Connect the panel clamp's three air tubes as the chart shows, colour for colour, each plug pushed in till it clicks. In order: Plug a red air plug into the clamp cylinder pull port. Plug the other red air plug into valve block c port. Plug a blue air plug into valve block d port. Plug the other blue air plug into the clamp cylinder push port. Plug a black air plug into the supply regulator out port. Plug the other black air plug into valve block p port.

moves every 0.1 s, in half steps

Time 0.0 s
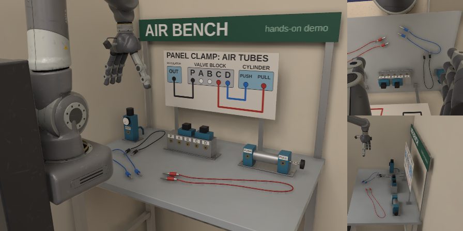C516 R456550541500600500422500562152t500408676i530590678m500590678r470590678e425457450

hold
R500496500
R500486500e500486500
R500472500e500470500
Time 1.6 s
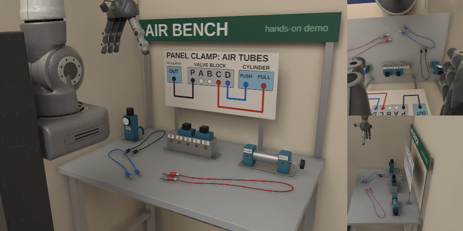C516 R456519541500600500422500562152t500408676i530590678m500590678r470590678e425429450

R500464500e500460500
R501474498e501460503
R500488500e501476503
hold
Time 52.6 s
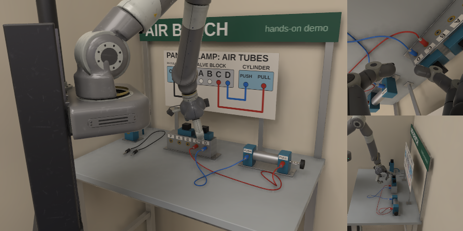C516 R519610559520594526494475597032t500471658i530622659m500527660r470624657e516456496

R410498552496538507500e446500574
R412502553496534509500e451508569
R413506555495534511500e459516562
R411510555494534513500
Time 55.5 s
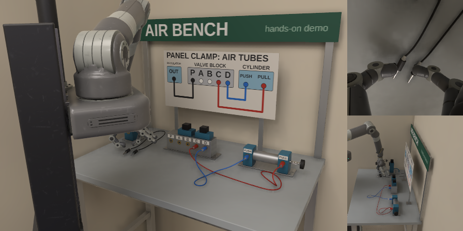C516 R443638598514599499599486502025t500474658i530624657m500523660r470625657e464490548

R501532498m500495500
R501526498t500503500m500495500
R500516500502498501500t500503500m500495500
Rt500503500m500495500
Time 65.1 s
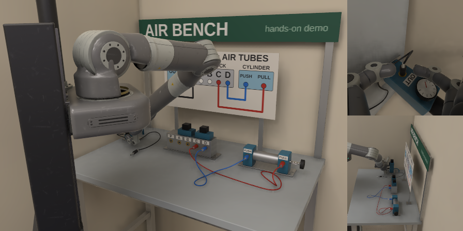C516 R434628621455558568447422532030t500471657i530615665m500525660r470625656e523529522

R499476448492532494500i500511492e495452511
R500480451488540492500i500507494e482452523
R497482456488544492500e473468529
R496484462488546492500i500502498e465480534
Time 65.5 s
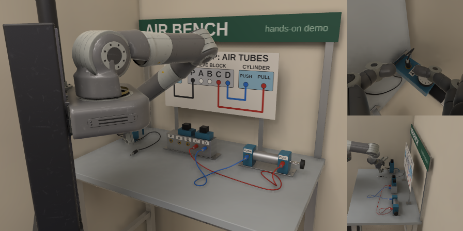C516 R434624611479565573457427553030t500472658i530622660m500526660r470625656e521520525

R498486468486546491500t500501500e459490538
R497490470486546493500i500504496e457502537
R497488474487546496500e456506536
R496490476486546497500
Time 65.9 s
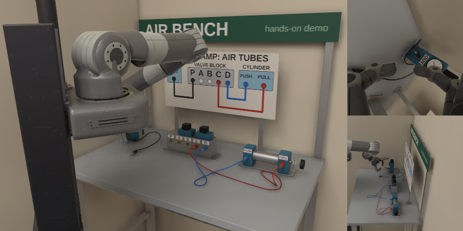C516 R435622605506573568477435572030t500472658i530622659m500526660r470625656e513520532

R497492479485544499500
R498494481485546499500i500504496
R499494484486546502500
R500496487488546503500
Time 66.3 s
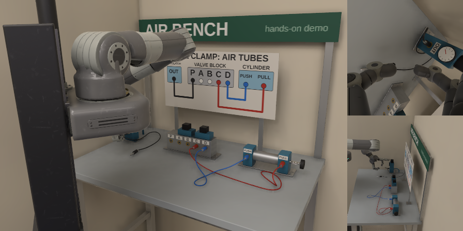C516 R435620600525580555504443582030t500472658i530622659m500526660r470625656e503519539

R502498487487546505500e463504522
R503498490488546507500e470508516
R504500493489546508500e467498517
R504502495491546509500e470494516
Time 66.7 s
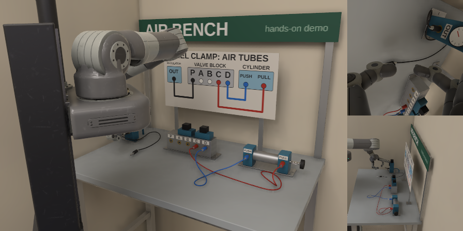C516 R436620598536586537536451579030t500472658i530622659m500526660r470625656e496519542

R504504495490546511500
R508502497492544512500e485500508
R509504495494544513500
R512506495494544513500
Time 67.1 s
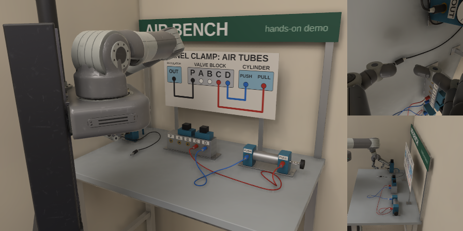C516 R438622596538591519566460564030t500472658i530622659m500526660r470625656e493518544

R512504497495544511500e503500499
R514504498497546512500e508504497
R519506498497546514500e514504494
R520506496499546515500e522500491
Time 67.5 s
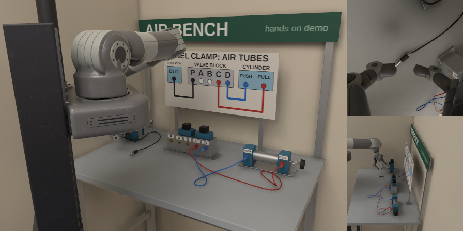C516 R442623596532595504587469537030t500472658i530622659m500526660r470625656e495518543

R520506496502544514500e527504486
R521508499503544512500
R521508497502546514500
R523510498505546513500
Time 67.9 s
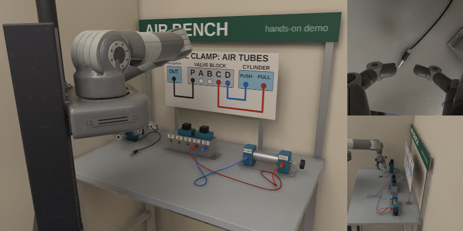C516 R446625595522598496598478503030t500472658i530622659m500526660r470625656e500519540

R524512496506544514500e537508478
R524514496507544512500e539514475
R521516497506540510500
R514518498505532507500
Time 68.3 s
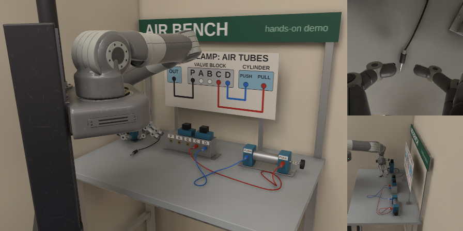C516 R451628594512599495595487471030t500472658i530622659m500526660r470625656e508520536

R508524497504520506500
R507522499503512504500
hold
R501502498
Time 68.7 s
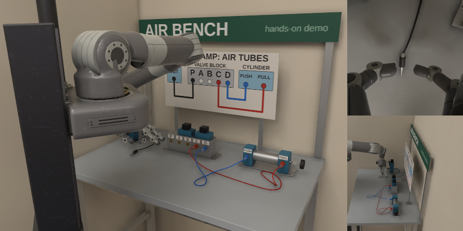C516 R452632594510599496592490463030t500472658i530622659m500526660r470625656e510523534

hold
R500500500
R500502500500502500500t500504500i500503497m500496500
R499516497500504500500t500505500
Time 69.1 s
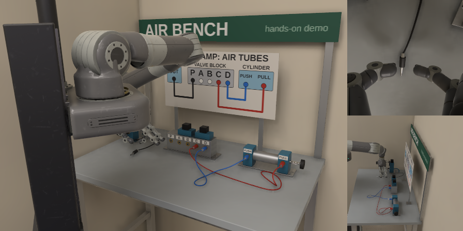C516 R452633594510599496592490462027t500474658i530622660m500524660r470625656e510523534

R500530496500506500500m500496500e498524499
R501538498500506500500t500503500i500503497m500496500
R500538500t500503500m500496500
R498534499m500496500
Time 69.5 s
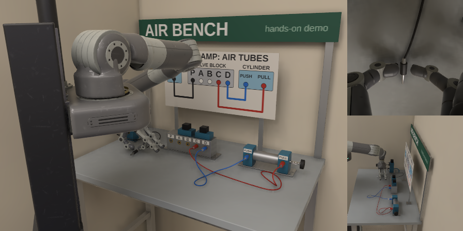C516 R452641594510599495591489459018t500478658i530621661m500519660r470625656e508528535

R501526498t500503500m500496500
R501514498t500504500m500496500
R500504500m500496500
Rt500503500m500496500
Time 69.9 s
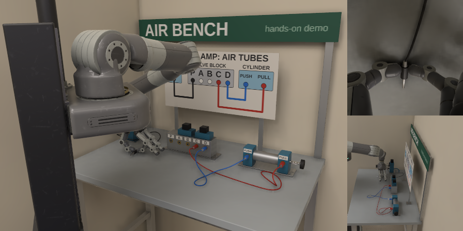C516 R451643594509599496591490459011t500481657i530621661m500515660r470625656e508530535

Rt500498500m500499500
Rt500504498i500502498m500491495r500496503
Rt500510494i500499501m500482488r500493506
R500492500t500515492i500495504m500476484r500493506
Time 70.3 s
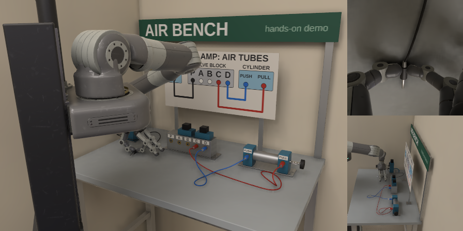C516 R452643594509599496591490459007t500482656i530619662m500512658r470621660e508530535

R501482498i500493505m500478486r500492506
R501474498t500515492i500492506m500477486r500492506e509488495
R500474500t500515492i500492505r500492506
R502484501500500500500i500492505r500492505
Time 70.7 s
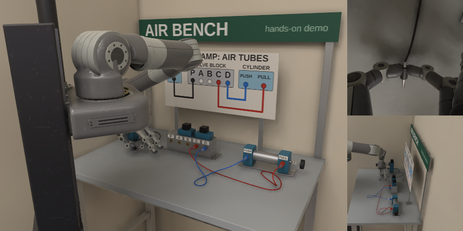C516 R452638594509599496591490459006t500483657i530609669m500512659r470612667e509528534

Rm500476485r500492505
Ri500493504r500492505
Ri500493504r500492505
R498498499r500492504
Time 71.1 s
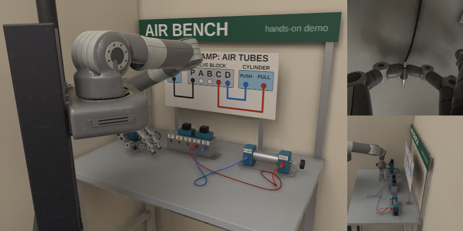C516 R452638594509599496591490459006t500483657i530601674m500512659r470602673e509527534

R501486498500508500500
R504476497500516500500i500497501
R510476494498528499500r500496501
R511480492498538499500e506476496
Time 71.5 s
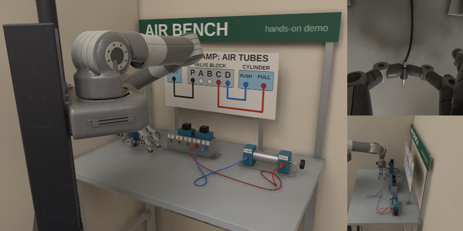C516 R453634593509599494583489445006t500483657i530598675m500512659r470596676e510523534

R512486490498546499500i500497501r500498501e506482496
R514492489498550499500e506480496
R516496490498552499500e507484495
R515496492498554499500e506486496
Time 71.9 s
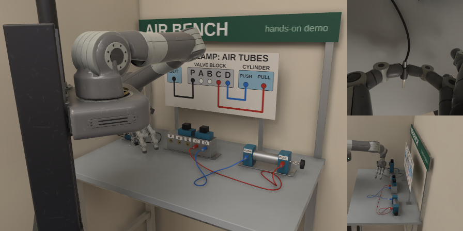C516 R456632591506599490555488417006t500483657i530595676m500512659r470595676e511519533

R516498490496554498500
R515500487496552498500
R514498489497550501500e512486490
R516498490496550500500e512492490
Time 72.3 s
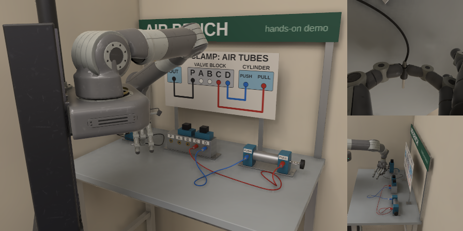C516 R459632588502599486518486403006t500483657i530595676m500512659r470595676e513515532

R517498488496552498500e508486493
R516498490496552498500e508484493
R514500489496552500500e512486488
R517500488496552500500e512490490
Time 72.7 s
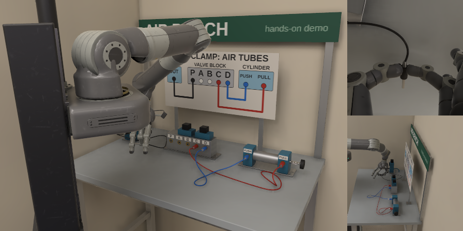C516 R463632586496599483477483404006t500483657i530595676m500512659r470595676e515512530

R517500488496550500500e512488488
R517500488496550500500e513486486
R517500488496552500500e513486486
R518500491496552500500e518490482
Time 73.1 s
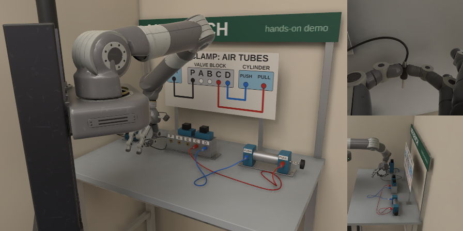C516 R466632583490598483441480421006t500483657i530595676m500512659r470595676e518509527

R518502491496550503500e518490482
R519502489496550503500e519486478
R516500490497552501500e517480479
R516500490500552500500e517482479
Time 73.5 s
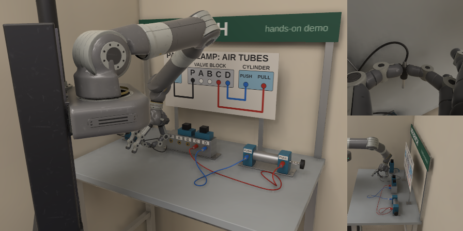C516 R470632581483598487415478451006t500483657i530595676m500512659r470595676e522506523

R516500490500552500500
R516500490500552500500
R516500490503552499500
R515500492503552499500
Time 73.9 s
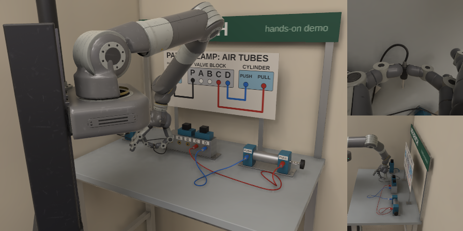C516 R473632579480598496403479489006t500483657i530595676m500512659r470595676e524500519

R517500493501552498500
R517500493501552498500e495464493
R517498497502552496500e490464497
R521498499502550496500e482464505
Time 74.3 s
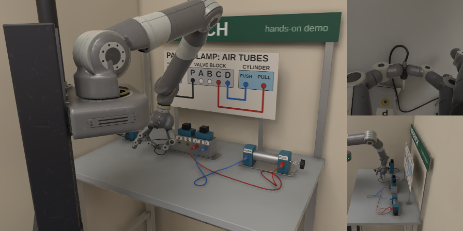C516 R477632579482598505406481529006t500483657i530595676m500512659r470595676e523492518

R520500505501544498500
R519500511501536498500
R519500516499524497500
R516500517499512497500
